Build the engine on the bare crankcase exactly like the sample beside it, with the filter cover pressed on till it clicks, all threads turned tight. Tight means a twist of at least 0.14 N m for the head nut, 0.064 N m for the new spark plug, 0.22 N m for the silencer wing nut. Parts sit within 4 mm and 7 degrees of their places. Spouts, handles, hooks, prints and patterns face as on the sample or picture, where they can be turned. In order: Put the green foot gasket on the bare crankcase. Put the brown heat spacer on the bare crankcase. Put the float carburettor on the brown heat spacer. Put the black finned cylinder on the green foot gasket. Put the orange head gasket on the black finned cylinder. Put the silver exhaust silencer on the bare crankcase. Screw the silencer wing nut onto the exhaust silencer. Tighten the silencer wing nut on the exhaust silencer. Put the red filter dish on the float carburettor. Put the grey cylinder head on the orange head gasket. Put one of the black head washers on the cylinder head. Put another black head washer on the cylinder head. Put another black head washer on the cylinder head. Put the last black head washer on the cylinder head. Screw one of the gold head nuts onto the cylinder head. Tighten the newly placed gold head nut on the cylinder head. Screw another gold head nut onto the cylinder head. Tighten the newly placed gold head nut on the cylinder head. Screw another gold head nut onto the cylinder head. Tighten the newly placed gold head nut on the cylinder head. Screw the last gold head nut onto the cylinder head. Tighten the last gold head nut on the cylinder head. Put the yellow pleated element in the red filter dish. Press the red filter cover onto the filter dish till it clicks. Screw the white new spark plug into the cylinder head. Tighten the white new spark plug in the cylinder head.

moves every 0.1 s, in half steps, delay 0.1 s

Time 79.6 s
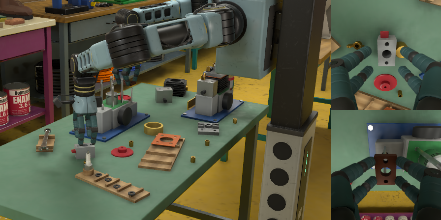C519 R468628705500600499456499410029t519477630i519522630m481522630r481477630e534564743 L445647613500600500468500595043t519530631i519470631m481470631r481530631e481565551

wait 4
R504500502
hold
hold
R504502502500502500500
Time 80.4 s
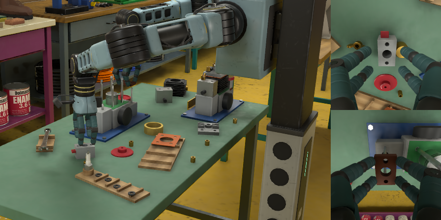C519 R468629705500600500456500410029t519477630i519522630m481522630r481477630e534564744 L445647613500600500468500595043t519530631i519470631m481470631r481530631e481565551

R504508502
R504512502
R504514502500502500500e499498498
R504514502e498500497 Le497496502
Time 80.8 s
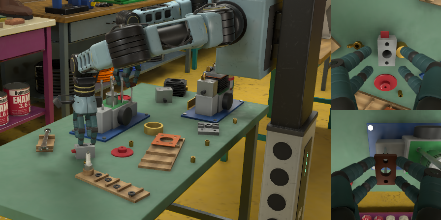C519 R468631705500600500455500411029t519477630i519522630m481522630r481477630e534565744 L445647613500600500468500595043t519530631i519470631m481470631r481530631e481565551

R504512502
hold
R503504500
hold
